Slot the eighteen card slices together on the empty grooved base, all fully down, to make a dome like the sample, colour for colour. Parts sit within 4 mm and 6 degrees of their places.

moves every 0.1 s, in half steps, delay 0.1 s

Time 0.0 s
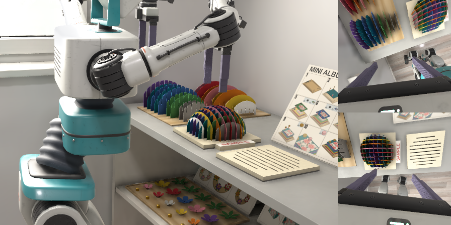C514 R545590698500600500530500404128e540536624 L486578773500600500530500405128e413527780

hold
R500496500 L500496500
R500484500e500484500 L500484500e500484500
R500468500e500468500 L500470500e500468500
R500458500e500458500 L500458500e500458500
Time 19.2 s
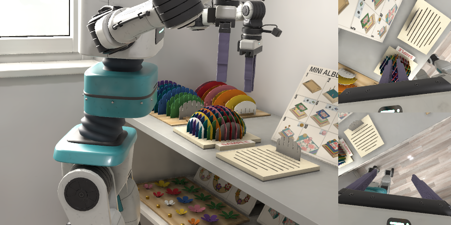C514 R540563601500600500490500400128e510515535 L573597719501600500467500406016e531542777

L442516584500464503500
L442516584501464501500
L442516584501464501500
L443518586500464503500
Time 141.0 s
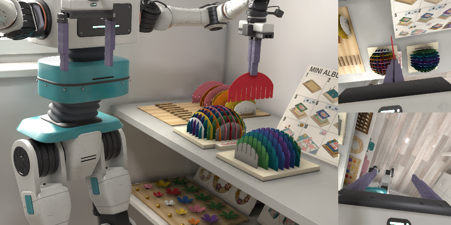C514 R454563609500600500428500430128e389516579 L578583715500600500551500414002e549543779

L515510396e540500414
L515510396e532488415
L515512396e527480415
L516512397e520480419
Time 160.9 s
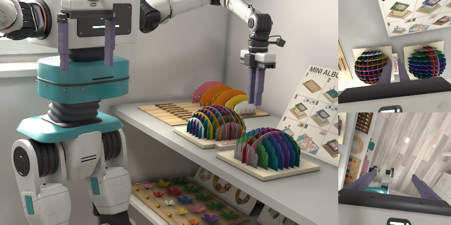C514 R454563609500600500429500430128e389516578 L579606712501600499551498414021e547520779

L494502547e478646535
L494502547
L493500548
L489502565
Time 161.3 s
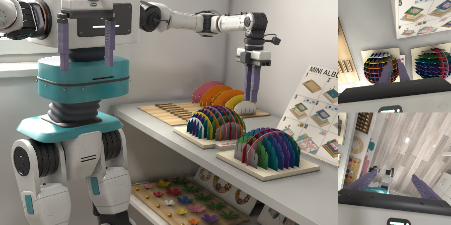C514 R454563609500600500428500430128e389516578 L577606723500600498551498414021e541552788

L486502590503502500500e442562529
L484502608e431536543
L481500614e428516546
L481500611e429500544
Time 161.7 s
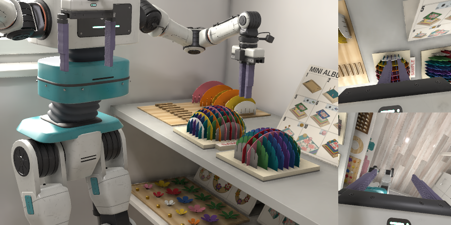C514 R454563609500600500428500430128e389516578 L575606740501600498550498414021e528566794

L482502610504500502500e429486544
L484502611e432490536
L484502611e437504523
L484504611e441510516
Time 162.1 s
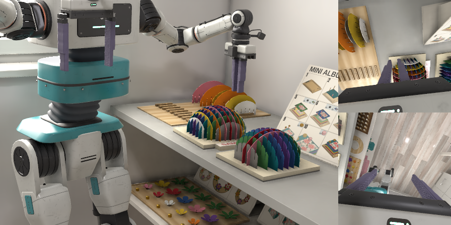C514 R454563609500600500428500430128e389516578 L571607764500600498550498414021e512567804

L482506610e446506512
L481506611e450502511
L481506611503502500500e456496511
L482506610
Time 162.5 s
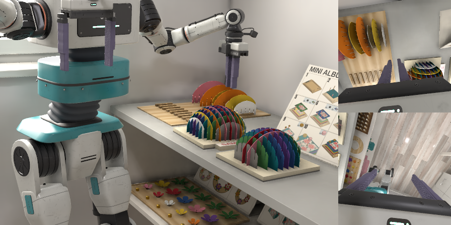C514 R454563609500600500429500430128e389516578 L567608788500600499550499414021e499569806

L482506610e473498503
L482508610e479496504
L482510610503500500500
L484508608
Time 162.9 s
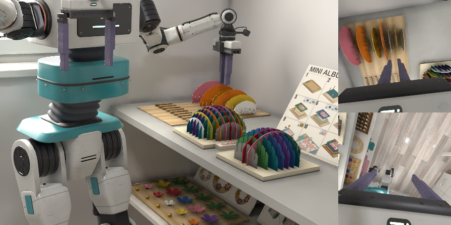C514 R454563609500600500429500430128e389516578 L563610812500600498550498413021e493568808

L482506607
L484506608
L482506610503502500500e518488502
L484506608e530494497
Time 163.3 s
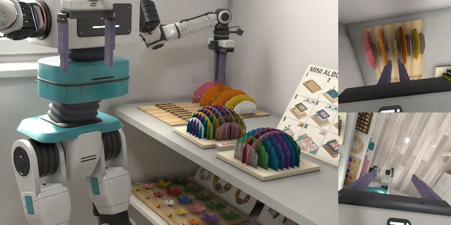C514 R454563609500600500428500430128e389516579 L559611835500600498550499413021e492564809

L484508603e540486498
L486506587e540482498
L489504565e535484497
L496500539e524490497
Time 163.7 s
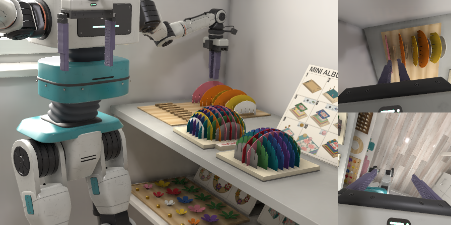C514 R454563609500600500429500430128e389516578 L555613857500600498549498413021e500561809

hold
hold
hold
L500504503
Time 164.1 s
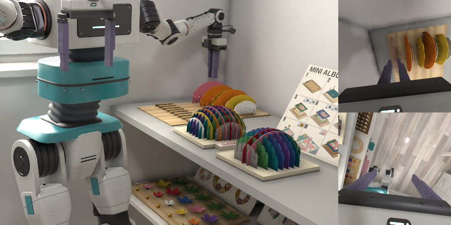C514 R454563609500600500428500430128e389516579 L555613862500600499549499413021e503560809

L499514501
L500524500
L500526500
L500518500
